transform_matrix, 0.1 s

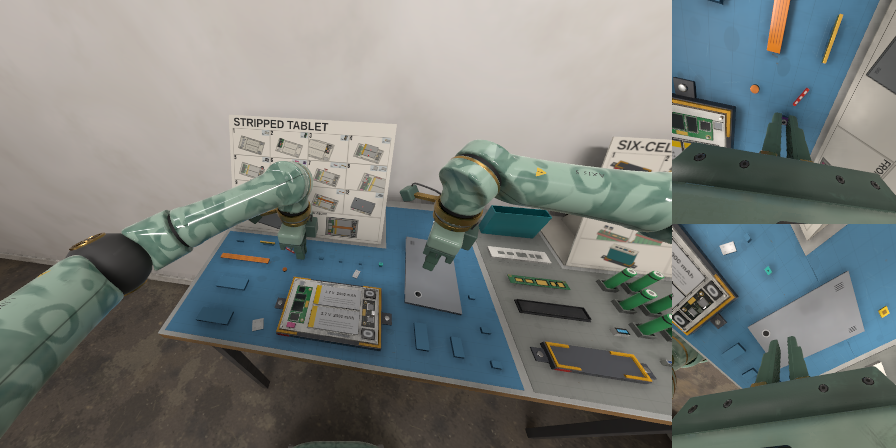R 458 -196 909, 1 0 -100, 87 -49 1, 12. L 534 86 843, 0 0 -100, 99 -15 0, 9. Base. Head 0 45. Camera 183 0 1291, 71 0 -71, 0 -100 0
right matrix: 0.488 0.873 0.008 0.458 0.873 -0.488 0.002 -0.196 0.006 0.006 -1.000 0.909; gripper: 0.012
left matrix: 0.146 0.989 -0.003 0.534 0.989 -0.146 0.002 0.086 0.001 -0.003 -1.000 0.843; gripper: 0.009
base: 0.000 0.000 0.000
head: -0.002 0.785

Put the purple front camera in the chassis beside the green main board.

left matrix: 0.146 0.989 -0.001 0.533 0.989 -0.146 0.002 0.086 0.002 -0.001 -1.000 0.845; gripper: 0.007
head: -0.004 0.785
